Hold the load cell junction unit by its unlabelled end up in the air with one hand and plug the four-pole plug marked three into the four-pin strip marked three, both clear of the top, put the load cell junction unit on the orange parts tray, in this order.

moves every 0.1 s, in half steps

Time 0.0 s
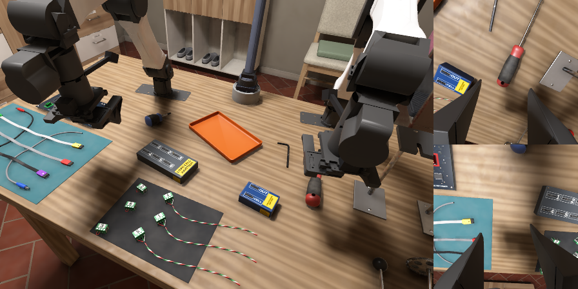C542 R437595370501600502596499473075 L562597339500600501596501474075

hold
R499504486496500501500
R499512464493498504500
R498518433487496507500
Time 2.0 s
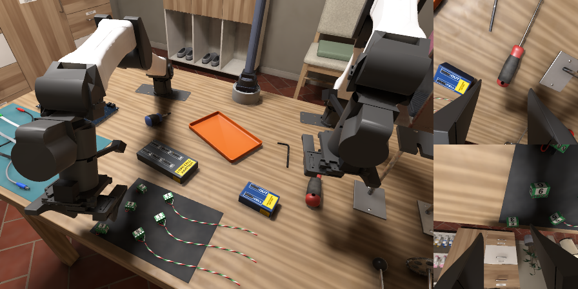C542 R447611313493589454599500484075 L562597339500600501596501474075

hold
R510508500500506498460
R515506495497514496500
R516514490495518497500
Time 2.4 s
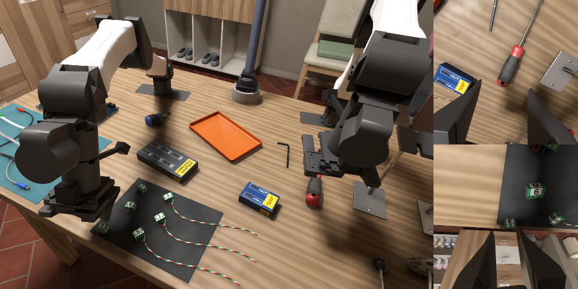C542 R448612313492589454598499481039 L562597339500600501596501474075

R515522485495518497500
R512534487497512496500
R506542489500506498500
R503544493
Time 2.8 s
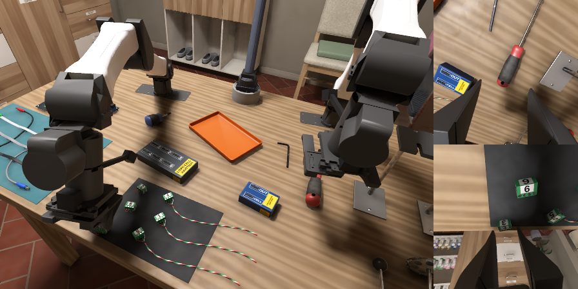C542 R450615310491587452596495473035 L562597339500600501596501474075

R502540500
R501534506
R503530505
hold
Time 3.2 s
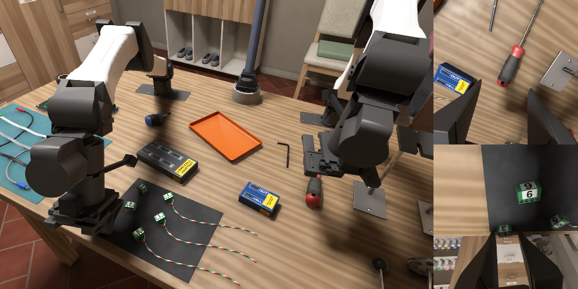C542 R450617310491587452596496473035 L562597339500600501596501474075

hold
R501518504504502501465
hold
hold
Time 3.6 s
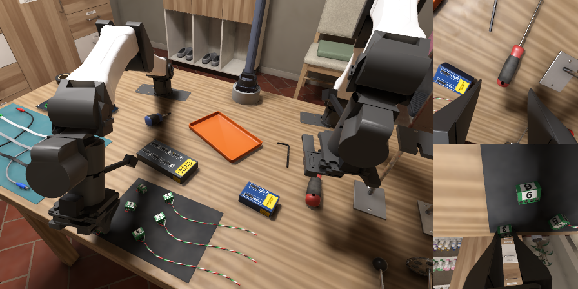C542 R450617310491587452596496473019 L562597339500600501596501474075

hold
R500516502
R502502500502500502500
R504484499
R516460499502502502500
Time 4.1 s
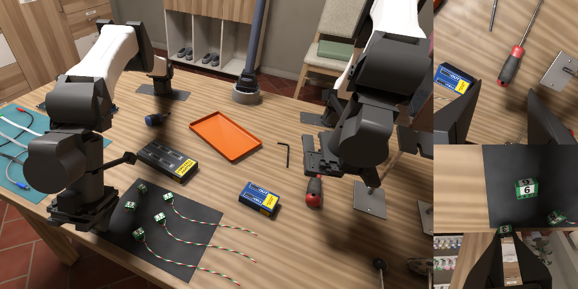C542 R450614309491587452596496473019 L562597339500600501596501474075

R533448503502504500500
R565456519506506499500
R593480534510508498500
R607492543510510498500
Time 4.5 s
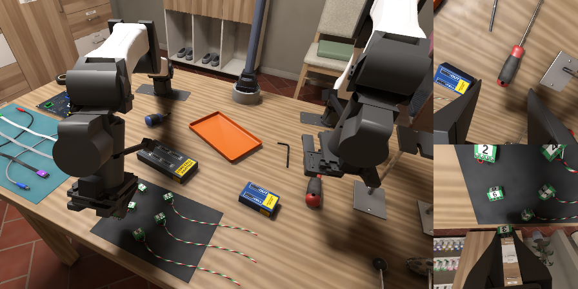C542 R460607312490589455595495470019 L562597339500600501596501474075

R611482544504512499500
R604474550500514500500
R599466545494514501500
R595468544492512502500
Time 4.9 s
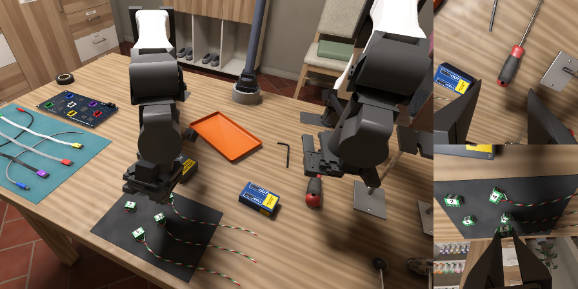C542 R480608322487591461593497462019 L562597339500600501596501474075

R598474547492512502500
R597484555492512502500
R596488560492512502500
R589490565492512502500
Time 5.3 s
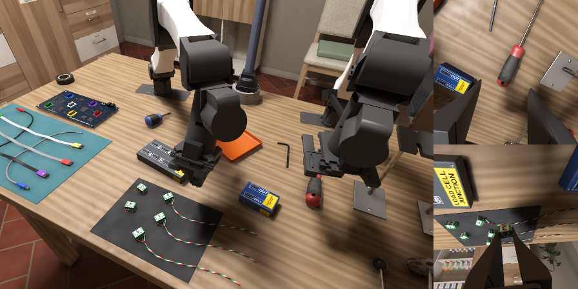C542 R498607333483590461589498455019 L562597339500600501596501474075

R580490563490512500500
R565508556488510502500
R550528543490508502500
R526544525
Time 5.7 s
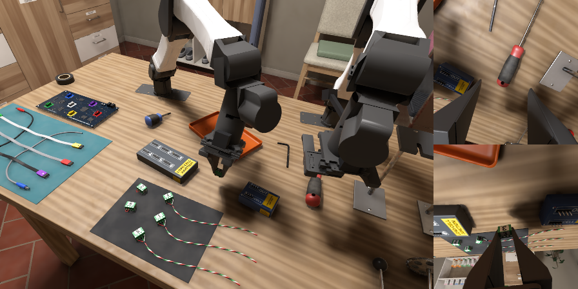C542 R511610344479589459586498450019 L562597339500600501596501474075

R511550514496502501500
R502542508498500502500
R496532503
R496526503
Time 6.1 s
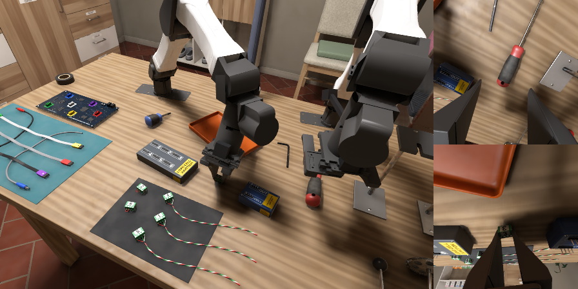C542 R512618345479588458586497450019 L562597339500600501596501474075

R497530507
R495532505
hold
hold
R497530507504500501512
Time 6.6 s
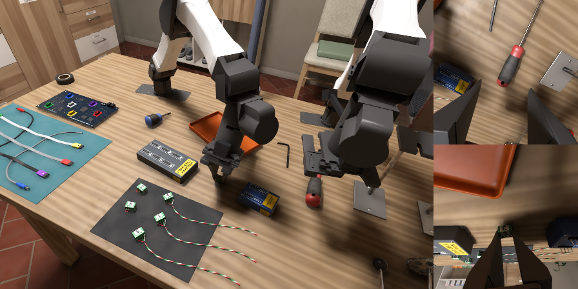C542 R512618345479588457586497450019 L562597339500600501596501474075

hold
hold
hold
R499514504502500502500
R500484502500500500500
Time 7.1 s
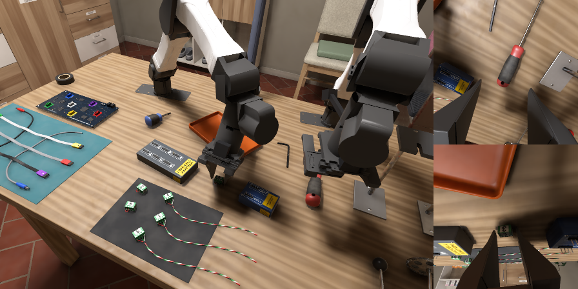C542 R512618346479588457586496450031 L562597339500600501596501474075

R490454502502496498500
R476426503505488497500
R466414505509478492500
R453420508510470490500
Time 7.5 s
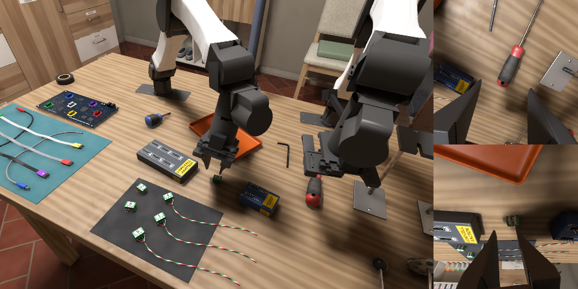C542 R507610348483591463591500458031 L562597339500600501596501474075

R444442514510466490540 L496502501
R441464518510464490540 L494504499
R440482525510464490539 L489504496498502500500
R442490524510462490500 L483506495496502499500
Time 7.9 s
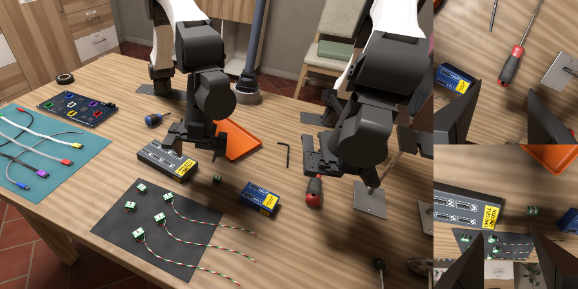C542 R497605350495594466597497477075 L561597339499600501596501473075

R445492522506462489500 L474510493496502499500
R447490521501462487500 L468512492496504499500
R449488521499462486500 L465512489494504499500
R452486522495462487500 L463510489494504499500
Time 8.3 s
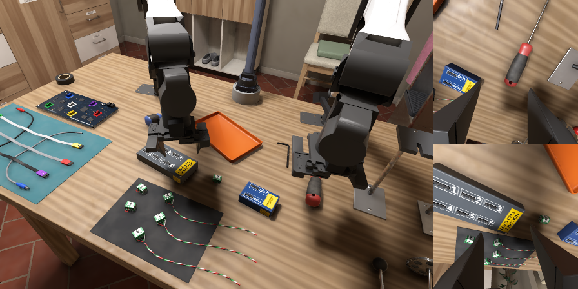C542 R487605354509595471600491501075 L557599338500600499596500471075

R455488521493462485500 L460510492494504501500
R458490523491462486500 L456510493492504502500
R461490520489462486500 L454512495492506502500
R463492518485462487500 L450514496492506500500
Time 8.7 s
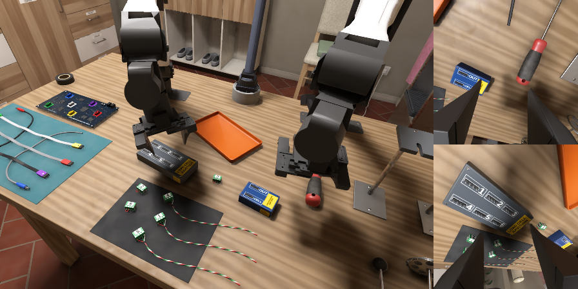C542 R478604359526592472594483529075 L549600338499600494594500467075

R463492518483464487500 L446516497492506500500
R463490518481466488500 L445514499492506502500
R465490517477466488500 L443512502492506502500
R467492517475466489500 L441512502490506502500
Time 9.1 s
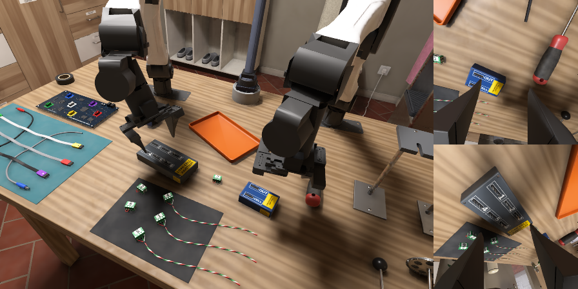C542 R471603362539587469583481552075 L539602338498599490593499463075

R471494518473468489500 L436514505490506502500
R475494515473470489500 L434514508491506504500
R477492515471470490500 L431514510491506504500
R478492513468470492500 L427514511491506504500
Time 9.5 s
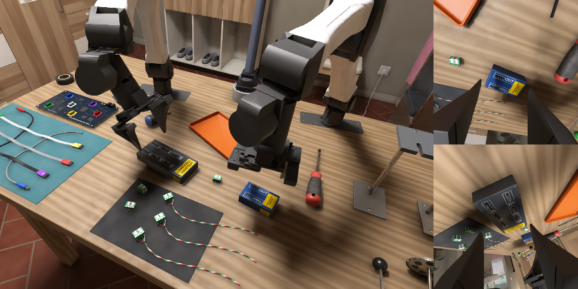C542 R467603364549580466572484568075 L529604340495599486591499459075

R480494512466474493500 L422516516491508504500
R482498512466474493500 L417520523491508506500
R486504509470480494500 L422528526491508504500
R491510508481486496500 L434534526493508504500
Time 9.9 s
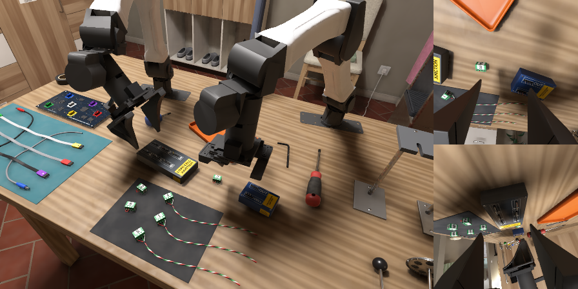C542 R463603367558571461559496580075 L516607344491598481589499455075

R497516505 L453536522
R498518502497496496500 L477534515498502500500
R500518502 L496530511501500496500
R500514502502500498500
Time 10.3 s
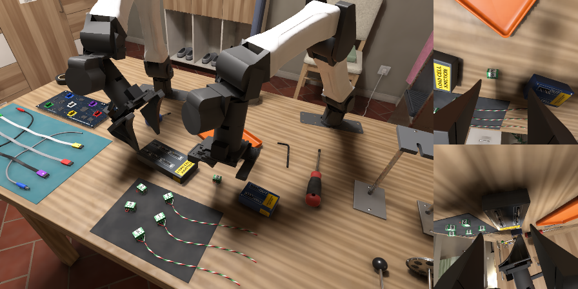C542 R463606367560569460556499583075 L510611347489597479588500452075

L503518505
hold
hold
R501510506502504500500 L492512502500496498460
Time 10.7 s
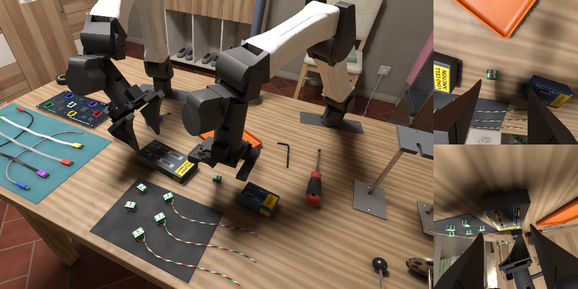C542 R463606367560569460556499583075 L510611347489597480588499452075

R502512510502506500500 L482510500498492500500
R501518514502510502500 L470514502496486503500
R501522514502512502500 L463520508495480503500
R504532507 L469532508496482503500
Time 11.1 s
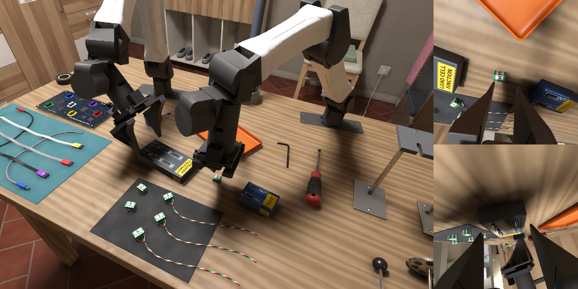C542 R463610369559570459561496579075 L506613348490597478591500459035

R509540502500504502500 L478542504498486500500
R510544500 L490546500
R508546500504500501500 L500550502501496496500
R503542505 L505544503
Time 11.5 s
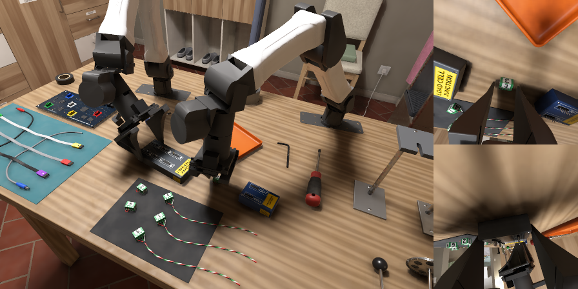C542 R464616369557570457562498579075 L504618348490597476593501464035

R501530506 L505536503
R501518506
L503524504
L503524504
hold
R501514504504500501460 L505524503501498496465
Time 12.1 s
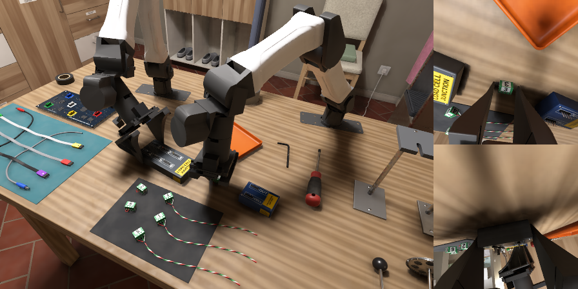C542 R465618369558570458562497579075 L504620348490597476593501464035

R501514504504500501460
R501514506504500499460 L505524503
R501514506504500499490
R503510504504500499490 L505518503499500496500
R505492495498498498490 L503494504500500498500
R505472485492498500500 L501464504498500500500
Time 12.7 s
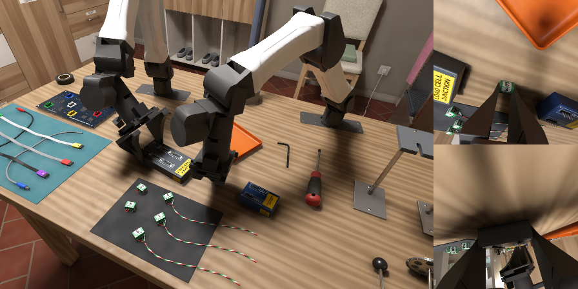C542 R465618369558570457562497579070 L503620348490597476593501464019

R506452478489498498500 L497424507498504500500
R505434476486496501500 L489386508495510505500
R511424473484492501500 L487368517493520507500
R521422473482488502500 L496372531495530505500
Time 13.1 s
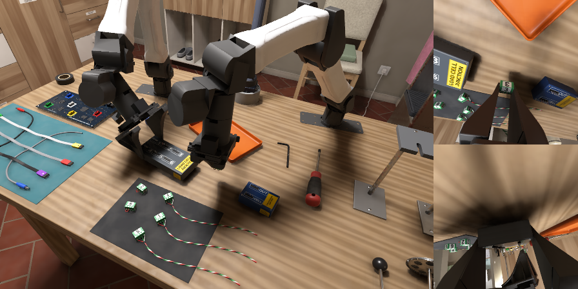C542 R465615369558571459561496579070 L503609349490597477592500461019

R530434475484486501500 L506390540498538500500
R535446481488482502500 L515412542500542498500
R538456484492480502500 L517434541497542496500
R538460484492480502500 L517446541498542498500
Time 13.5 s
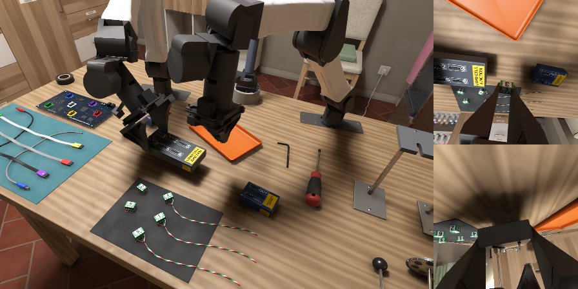C542 R470608369559572464554498584070 L505592356487597479579498439019

R540468484492480502500 L514456540498542500500
R540474484494480501500 L518466537498542498500
R540474486496480501500 L518474537498542498500
R540470488494480501500 L516476536498542498500
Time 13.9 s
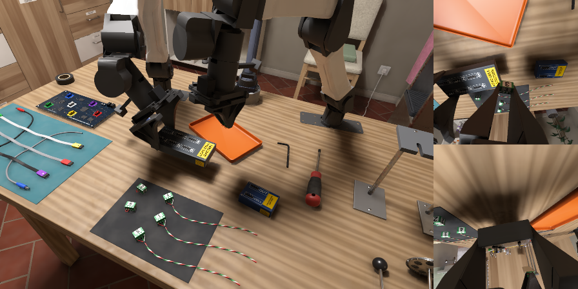C542 R476606369560574471545498589070 L508586362484597482561496421019

R541468490492480502500 L514474536496542501500
R541466490492480500500 L513472534496542501500
R541466491494480499500 L516472536496542503500
R542466493494478499500 L517474533496542503500
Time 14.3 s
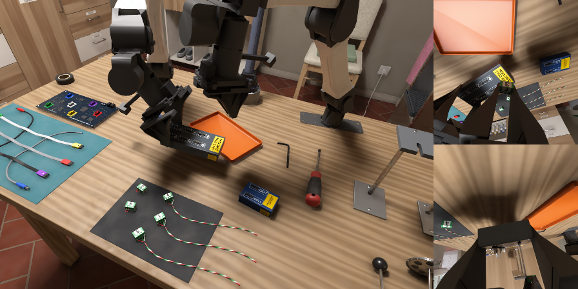C542 R481603370561576478535499594070 L511583368481597485539493408019

R542468493494478501500 L517476533496542503500
R542470493494480501500 L515478532494542501500
R542470495494480499500 L515478532494542501500
R541470500494480499500 L517480531496542503500
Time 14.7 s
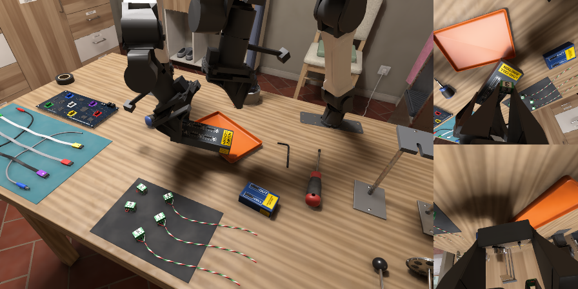C542 R487600371560578486524499597070 L514580374479597488514490401019

R541470500494480499500 L516480529496542503500
R541468502494478499500 L516482529495542503500
R543468501494478499500 L515484532495542503500
R544468503494480499500 L517486531495542503500
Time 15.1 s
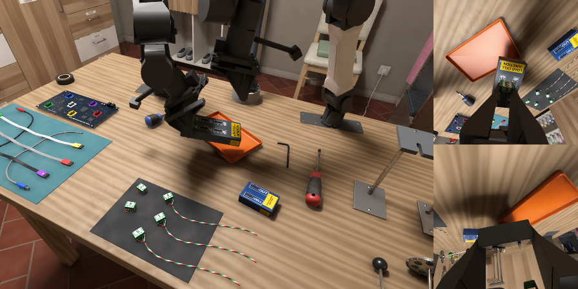C542 R493598374559580493513499599070 L517578379476597491488488401019

R544470503494480499500 L517486531495542505500
R542470504494480499500 L516486529495542505500
R538472506496480499500 L516486527495542503500
R536472507496480499500 L516488527495542503500
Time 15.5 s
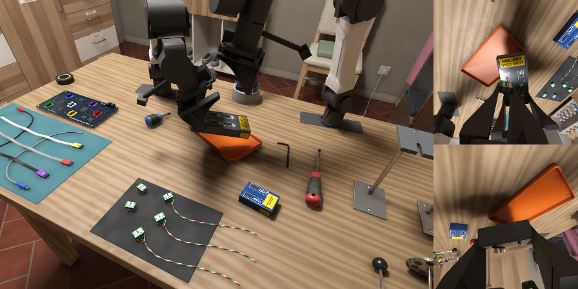C542 R498595376557582499502500600070 L520576383474596494463485408019

R537472509496480499500 L516490527495542503500
R539470510496480499500 L516490529495542505500
R537470513496480499500 L514490530495542505500
R537470513496480499500 L514492530495542505500
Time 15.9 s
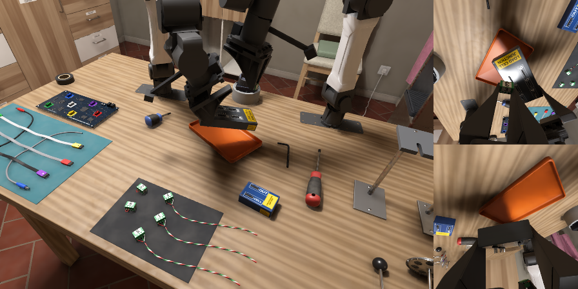C542 R503592379554584505491500600070 L523575388472596498442481421019

R535472513495482497500 L516494529495542505500
R533474514497482496500 L516496527495542505500
R532476516498482498500 L516496527495540505500
R532474516496482499500 L516496529495542505500
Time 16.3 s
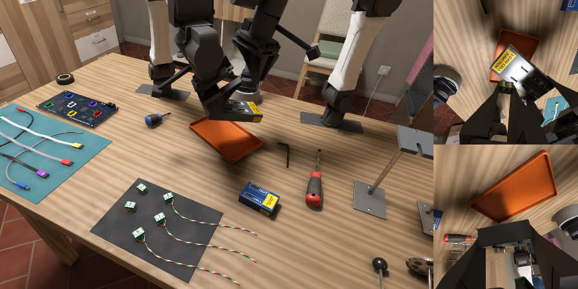C542 R507590383552585511481499598070 L526574392470595502424478439019

R532474516496484499500 L516500529495542505500
R527476513497486496500 L516504527493542506500
R524478509497488496500 L514510528493540507500
R520482506497490496500 L512516526495538507500
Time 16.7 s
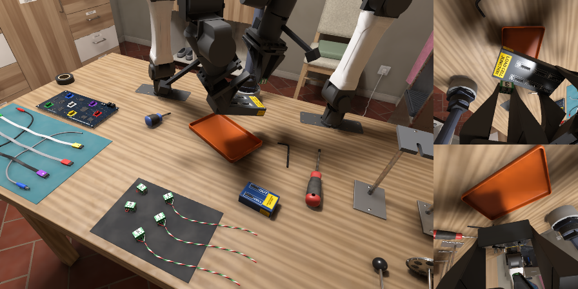C542 R510588386549586514473499596070 L529575397469595506412474461019

L504522520497528505500
L498528511498516502500
L495526505
L495520505
